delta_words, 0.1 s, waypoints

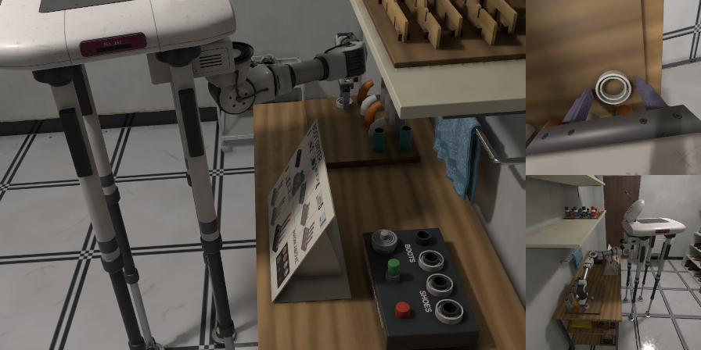R 225 1049 1907, 0 100 0, -2 0 100, 76. Base. Camera 1091, -4 58 81, 100 7 0

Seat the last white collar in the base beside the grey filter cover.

R down 3 away 1 tipaway 0 close 29 B500500500
